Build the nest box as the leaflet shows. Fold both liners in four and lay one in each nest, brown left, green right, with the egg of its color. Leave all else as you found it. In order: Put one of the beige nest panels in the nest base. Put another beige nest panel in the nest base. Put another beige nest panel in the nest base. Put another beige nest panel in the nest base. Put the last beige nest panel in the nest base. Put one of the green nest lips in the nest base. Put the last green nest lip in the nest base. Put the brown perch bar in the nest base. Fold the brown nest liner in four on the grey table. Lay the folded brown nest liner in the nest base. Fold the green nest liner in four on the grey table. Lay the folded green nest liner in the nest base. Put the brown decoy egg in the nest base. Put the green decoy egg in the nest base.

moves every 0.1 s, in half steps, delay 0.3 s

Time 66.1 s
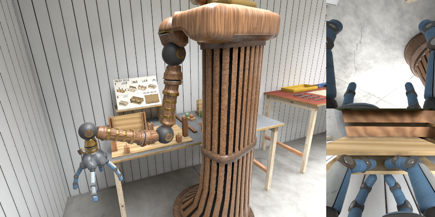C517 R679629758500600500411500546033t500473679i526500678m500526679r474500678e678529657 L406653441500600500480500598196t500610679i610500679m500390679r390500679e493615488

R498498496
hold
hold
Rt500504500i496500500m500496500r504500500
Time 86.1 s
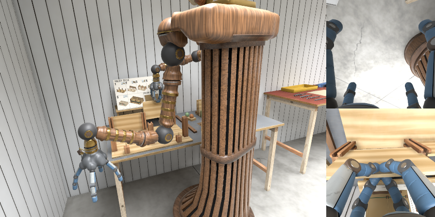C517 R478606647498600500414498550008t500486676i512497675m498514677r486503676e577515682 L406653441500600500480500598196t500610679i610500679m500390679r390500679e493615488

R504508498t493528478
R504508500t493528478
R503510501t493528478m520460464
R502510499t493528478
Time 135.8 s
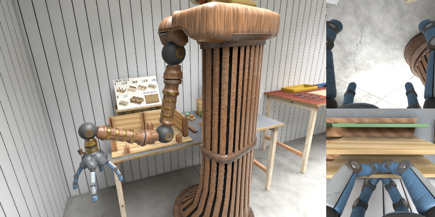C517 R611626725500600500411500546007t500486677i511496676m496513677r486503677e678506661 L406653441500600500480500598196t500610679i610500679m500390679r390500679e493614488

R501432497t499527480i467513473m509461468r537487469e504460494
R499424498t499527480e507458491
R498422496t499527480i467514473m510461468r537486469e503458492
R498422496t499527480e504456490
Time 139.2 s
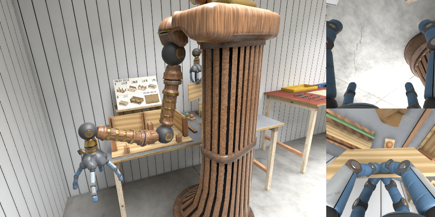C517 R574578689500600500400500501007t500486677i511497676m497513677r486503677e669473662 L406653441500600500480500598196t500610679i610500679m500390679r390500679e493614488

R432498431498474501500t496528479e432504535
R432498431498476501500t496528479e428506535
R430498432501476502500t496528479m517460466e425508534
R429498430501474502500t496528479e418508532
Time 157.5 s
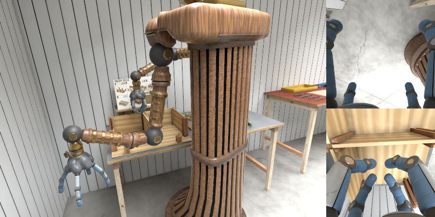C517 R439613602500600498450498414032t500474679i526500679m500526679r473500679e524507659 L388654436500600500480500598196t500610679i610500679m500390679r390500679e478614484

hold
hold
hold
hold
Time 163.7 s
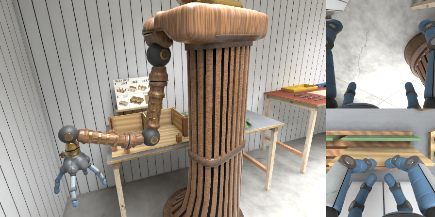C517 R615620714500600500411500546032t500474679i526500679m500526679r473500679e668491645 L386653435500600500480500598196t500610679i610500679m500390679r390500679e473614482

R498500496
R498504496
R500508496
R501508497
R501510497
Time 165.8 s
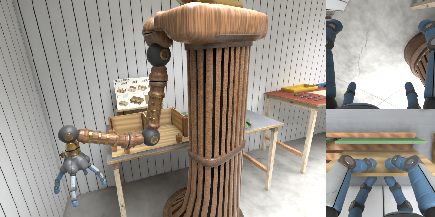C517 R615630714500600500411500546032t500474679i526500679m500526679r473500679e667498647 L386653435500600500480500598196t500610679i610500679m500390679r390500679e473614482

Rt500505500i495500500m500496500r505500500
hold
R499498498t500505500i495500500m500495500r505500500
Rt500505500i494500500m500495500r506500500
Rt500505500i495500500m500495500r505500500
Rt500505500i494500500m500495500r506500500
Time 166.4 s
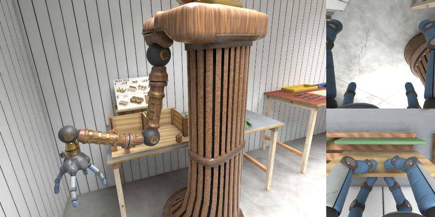C517 R614630714500600500411500546026t500478679i523500679m500524679r476500679e667498647 L386653435500600500480500598196t500610679i610500679m500390679r390500679e473614482

Rt500499500i494500500m500499500r501500500
Rt500507496i489500494m501489494r512499494
Rt500519488i474501481m501473482r528499481
Rt500529480i462502468m501461469r540499468
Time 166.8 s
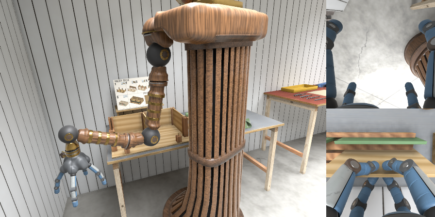C517 R614630714500600500411500546017t500482679i518500680m499519679r481501680e667498647 L386653435500600500480500598196t500610679i610500679m500390679r390500679e473614482

Rt500528480i464504470m504462470r539496468
Ri467505473r538494469
hold
Ri467506473r538493469
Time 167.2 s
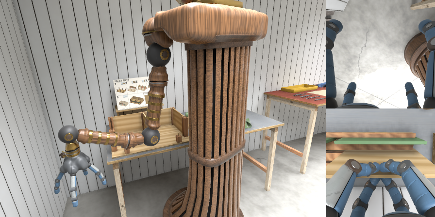C517 R614631714500600500411500546008t500486677i511497675m496514676r486504677e667498647 L386653435500600500480500598196t500610679i610500679m500390679r390500679e473614482

Ri467507474m506464472
hold
Rm506464471r538491469
R501494497
R501492497t499526481i467508474m507464471
R498484496
R498476496t499526481i468509474r538490469
R499470498
R499466498t499526481i468510474m508464471r538489469
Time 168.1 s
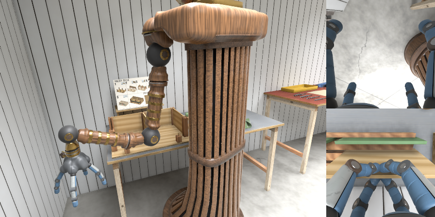C517 R615630714500600500411500546008t500486677i511497675m497514676r486504677e667498647 L386653435500600500480500598196t500610679i610500679m500390679r390500679e473614482

R499460498
R500454496t499527480i468511474r538488468e498466496
R500444496t499526481r538487469
R499434498t499526480i468512474
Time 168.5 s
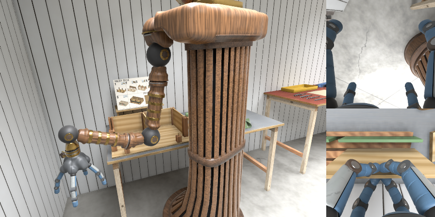C517 R614624714500600500411500546008t500486677i511497675m497514676r486504677e668495646 L386653435500600500480500598196t500610679i610500679m500390679r390500679e473614482

R499426498t499527480r538486468
R499422498t499526481m508464471e501454487
R498422496t498526481i468513474r538485468e497450488
R499422498t498526481m509464471e495454489
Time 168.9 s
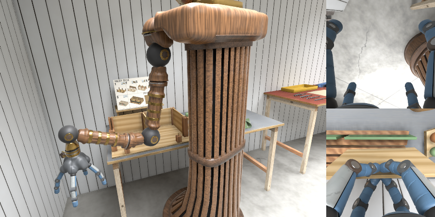C517 R614609714500600501411500546008t500487676i511497675m497514676r486504677e669484643 L386653435500600500480500598196t500610679i610500679m500390679r390500679e473614482

R501422497t498526481i468514475r538484468e498458486
R499422498t498526481e499460483
R500426496t498526481i468515475r538483468e496462486
R500432496t498526481e495466487
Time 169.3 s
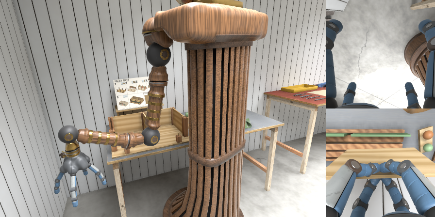C517 R614595714500600500411500546008t500487676i511497675m497514676r486504677e669476640 L386653435500600500480500598196t500610679i610500679m500390679r390500679e473614482

R499448498t498526481m510463471e496476491
R499470498t498526481i468516475r538482468e497488497
R499486498t498527481
R501494497t498527480i468517474r538481467
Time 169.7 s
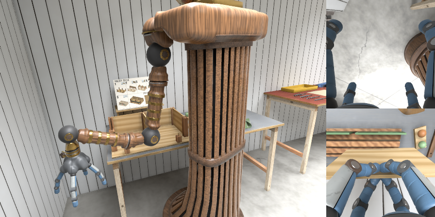C517 R614579714500600500411500546008t500486677i511497676m497514676r486503677e669466635 L386653435500600500480500598196t500610679i610500679m500390679r390500679e473614482

Rt498527480
R500496496t498527480m511464471r538480467
Rt498527480i468518474
Rt498527480
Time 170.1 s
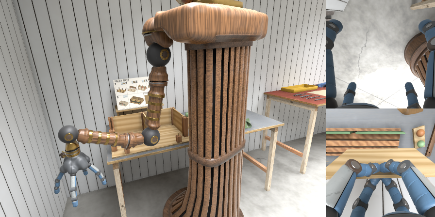C517 R614578714500600500411500546008t500486677i511497676m497514676r486503677e669465635 L386653435500600500480500598196t500610679i610500679m500390679r390500679e473614482

Rt497527480i468519474
R498496496t497527480r538479466
R495496493t497527480
R486496487500496500500t497527480i468520474m512464470r538478466
R474496479500494500500t497527480
R459496470500492500500t497527480
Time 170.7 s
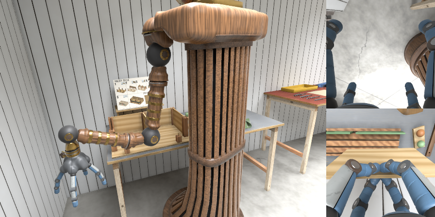C517 R614578714500600500411500546008t500486677i511497676m497514676r486503677e669465635 L386653435500600500480500598196t500610679i610500679m500390679r390500679e473614482

R446496460500488500500t497527480i469521474e501518508
R431496451500484500500t497527480e500520511
R425498445500484500500t497527480m513463470e489504515
R419496441500482500500t497527480i469522474e483500520
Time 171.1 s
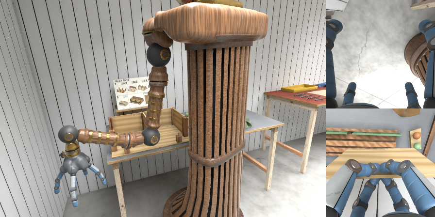C517 R609578710500600500409500543008t500486677i511497676m497514676r486503677e668464635 L386653435500600500480500598196t500610679i610500679m500390679r390500679e473614482

R416496440498482501500t497527480e490526524
R415496438498482501500t497527480e488528527
R416498440500480500500t497527480e475510532
R416498440500480500500t497527480m514463470e464498537
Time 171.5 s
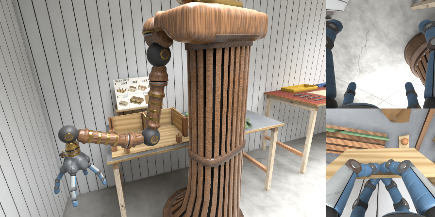C517 R593578699500600500405500531008t500486677i511497676m497514676r486503677e667466638 L386653435500600500480500598196t500610679i610500679m500390679r390500679e473614482

R415496438498482501500t497527480e458498539
R415496438498482501500t497527480e459506541
R416496440499482503500t496527480e465538545
R417498442499482503500t496527480e460544549
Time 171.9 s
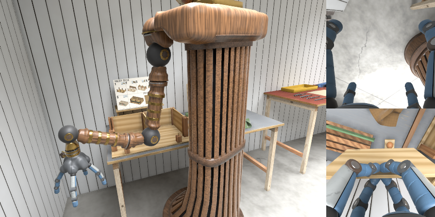C517 R574578687501600500401501517008t500486677i511497676m497514676r486503677e661469645 L386653435500600500480500598196t500610679i610500679m500390679r390500679e473614482

R419498441500482500500t496527480e439520552
R418498439500480500500t496527480m515463470e428506550
R416498440498480501500t496527480e427506548
R416496440498482501500t496527480e420506547
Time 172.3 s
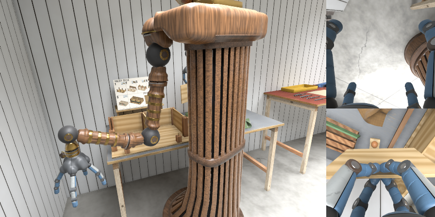C517 R555578674500600500400500503008t500486677i511497676m497514676r486503677e652474655 L386653435500600500480500598196t500610679i610500679m500390679r390500679e473614482

R418496439501482502500t496527479e412506544
R418498439501482502500t496527479e409504541
R417498442499482503500t496527479e403508537
R416498444498482501500t496527480m516463470e397512535
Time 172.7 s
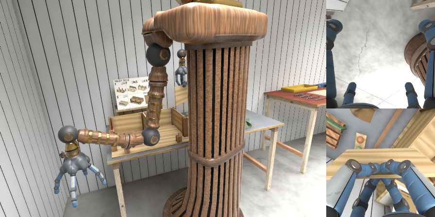C517 R534578659501600500401501487008t500486677i511497676m497514676r486503677e631475668 L386653435500600500480500598196t500610679i610500679m500390679r390500679e473614482

R416498444498482501500t496527480e395512529
R415496447501482502500t496527480e395512523
R422498455501484502500t496527480e402512515
R455498471t496527479m516463469
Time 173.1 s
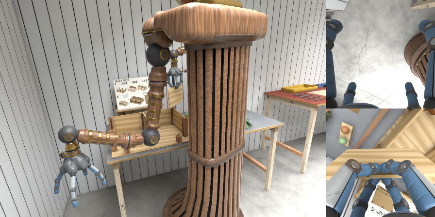C517 R518578648501600500403500475008t500487676i511497676m497514676r486503677e614477674 L386653435500600500480500598196t500610679i610500679m500390679r390500679e473614482

Rt496527479
R506496500499500503500t496527479
Rt496527479
R494498496500498500500t496527480m517463469
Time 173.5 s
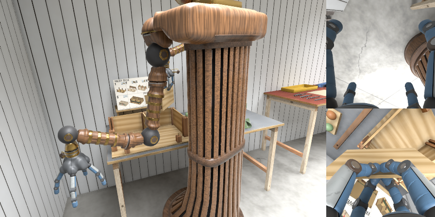C517 R502578639501600500406501465008t500487676i511497676m498514676r486503677e594478678 L386653435500600500480500598196t500610679i610500679m500390679r390500679e473614482

R458498479500492500500t495527480
R423500461500486500500t495527480e408510504
R409500454500484500500t495527480e391510498
R408498452500484500500t495527480e393512493
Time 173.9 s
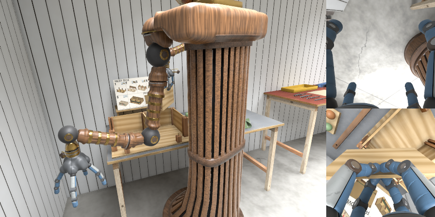C517 R502578639500600500407500464008t500487676i511497676m498514676r486503677e594479678 L386653435500600500480500598196t500610679i610500679m500390679r390500679e473614482

R413496452499484503500t495527480e397514487
R415498453499484503500t495527480e399514482
R413498454499484503500t495527480e402516479
R411498455501484502500t495527480m518463469r538478467e405520475
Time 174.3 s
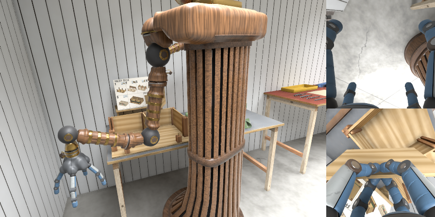C517 R483578630501600499411500454008t500487676i511497676m498514676r486503677e572481677 L386653435500600500480500598196t500610679i610500679m500390679r390500679e473614482

R411498455501484502500t495527480i468522474e407518470
R413498454499484503500t495527480e412516466
R413498454499484503500t495527480e411514459
R413498454499484503500t495527480e411518455
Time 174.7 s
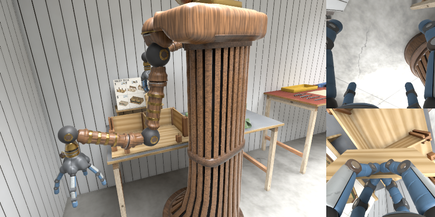C517 R463578620501600499418500443008t500487676i511497676m498514676r486503677e550484673 L386653435500600500480500598196t500610679i610500679m500390679r390500679e473614482

R413498454502484504500t495528479e417518453
R411498455502484504500t495528479e420522449
R411498455499484503500t495527479e419520443
R411498455499484503500t495527479e422516438
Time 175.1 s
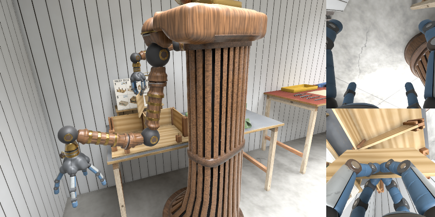C517 R443579609501600498425500434008t500487676i511497676m498514676r486503677e530488664 L386653435500600500480500598196t500610679i610500679m500390679r390500679e473614482

R414496456500484504500t495528479m519463468e424516434
R414498456500484504500t495528479e430518432
R414498456499484503500t495528479i468522473e429522424
R419498458501484502500t495528479e431522419
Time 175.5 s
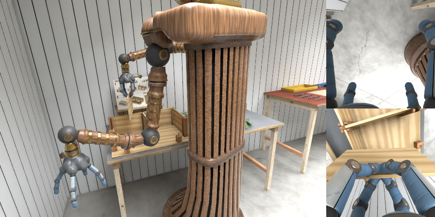C517 R422579599501600498434499425008t500487676i511497676m498514676r486503677e512492651 L386653435500600500480500598196t500610679i610500679m500390679r390500679e473614482

R425500462502486504500t495528479e444520424
R434502467502490504500t494528479e449522426
R448504474502494504500t494528479e457518434
R459508480500496504500t494528479e466516445
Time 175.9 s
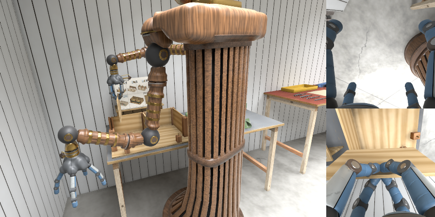C517 R401580589501600497445499416008t500487676i511497676m498514676r486503677e494497631 L386653435500600500480500598196t500610679i610500679m500390679r390500679e474615482

R473510488t494528479e477516460
R482506493501498502500t494528479e483512466
R490502496t494528479m520463468
R494502496t494528479
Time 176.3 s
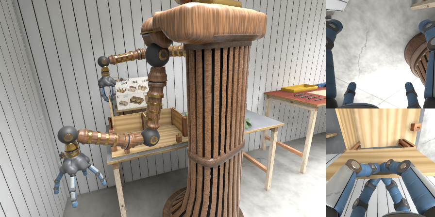C517 R390582583501600497449498414008t500487676i512497676m498514676r486503677e488500621 L386653435500600500480500598196t500610679i610500679m500390679r390500679e474614483

Rt494528479
R502496499t494528479
Rt494528479
R504496498t494528479
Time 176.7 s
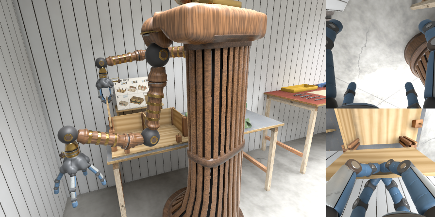C517 R386584582501600498450498413008t500487676i512497676m498514676r486504677e485501616 L386653435500600500480500598196t500610679i610500679m500390679r390500679e474614483

Rt494528479
Rt494528479
Rt494528479
Rt494528479
R507496501t494528479
R510496502t494528479
R507496501t494528479m521462468
Rt494528479
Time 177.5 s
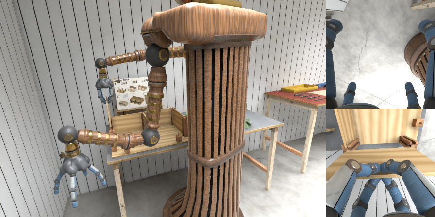C517 R386584582500600498450498413008t500487676i512497676m498514676r486504677e485501616 L386653435500600500480500598196t500610679i610500679m500390679r390500679e474614482

Rt494528479
Rt494528479 L502498499
Rt494528479m520462467
Rt494528479
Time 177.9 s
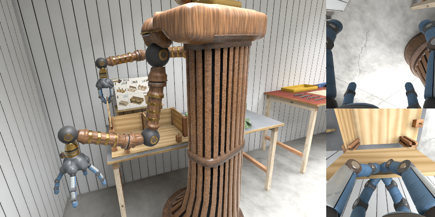C517 R387584582500600498450498413008t500487676i512497676m498514676r487504677e486501617 L386653435500600500480500598196t500610679i610500679m500390679r390500679e474614482

R504498500t494528479
R504500500t494528478
R504504500t494528478
R504506500t494528478
R504506500t493528478
R504506500501502502500t493528478
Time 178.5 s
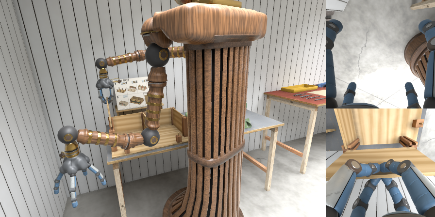C517 R387584582500600498450498413008t500487676i512497676m498514676r487504677e486502617 L386653435500600500480500598196t500610679i610500679m500390679r390500679e474614482

R504504500t493528478
Rt493528478
Rt493528478
R502496499t493528478
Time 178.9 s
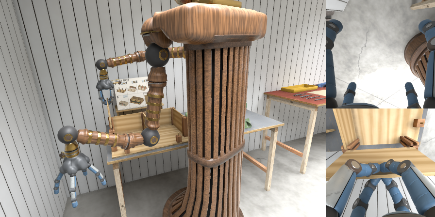C517 R387587582500600498449498414008t500487676i512497676m498514676r487504677e486503617 L386653435500600500480500598196t500610679i610500679m500390679r390500679e474614482

Rt493528478
Rt493528478
Rt493528478
Rt493528478
R506498500t493528478
R506500500t493528478
R506502498t493528478
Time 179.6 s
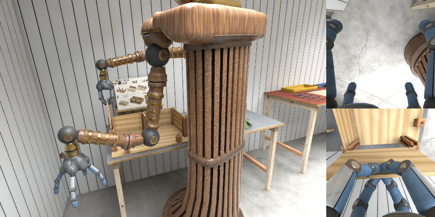C517 R387587582500600498449498414008t500487676i512497676m498514676r487504677e486503617 L386653435500600500480500598196t500610679i610500679m500390679r390500679e474614482

R504504498t493528478
R504506498t493528479
R504506500t493528479
R504504500t493528478
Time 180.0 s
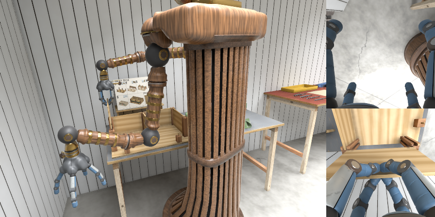C517 R387588582500600498449498414008t500487676i512497676m498514676r487504677e486504618 L386653435500600500480500598196t500610679i610500679m500390679r390500679e474614482

R504504500t493528478
R504504498t493528478i467522472
R504504498t493528478
R504506498t493528478
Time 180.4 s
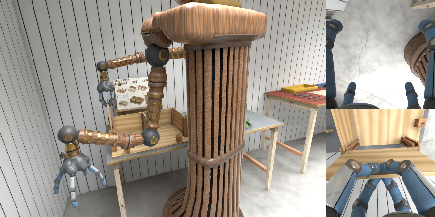C517 R387590582500600498449498414008t500487676i512497676m498514676r487504677e486505618 L386653435500600500480500598196t500610679i610500679m500390679r390500679e474614482

R504506500t493528478
R504506500t493528478
R504504500t493528478
R504502498t493528478
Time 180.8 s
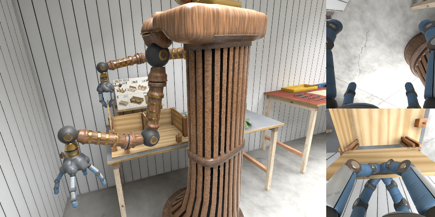C517 R387592582500600498449498414008t500487676i512497676m498514676r487504677e486506617 L386653435500600500480500598196t500610679i610500679m500390679r390500679e474614482

Rt493528478
Rt493528478
R504496500t493528478
Rt493528478
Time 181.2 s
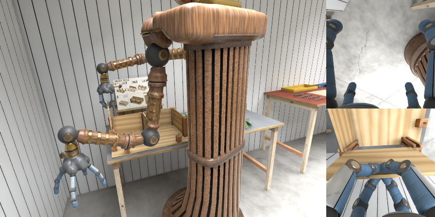C517 R387593582500600498449498414008t500487676i512497676m498514676r487504677e486507617 L386653435500600500480500598196t500610679i610500679m500390679r390500679e474614482

Rt493528478
R504498500t493528478e493500490
R504500498t493528478e495498489
R504504498t493528478
R504508500t493528478
R504510500t493528478
